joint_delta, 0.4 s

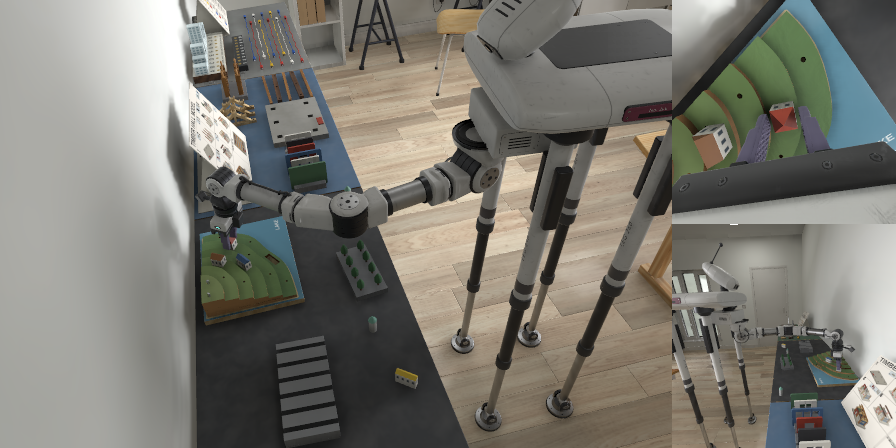R joints -24 89 87 59 -86 -85 -14, 926 -72 67, 13 -5 -99, -37 -93 0, 37. Torso joints 598. Base. Camera 637 1021 1084, -2 -74 -68, -99 10 -8

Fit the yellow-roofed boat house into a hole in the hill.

R501516487498493481501500 B500500500
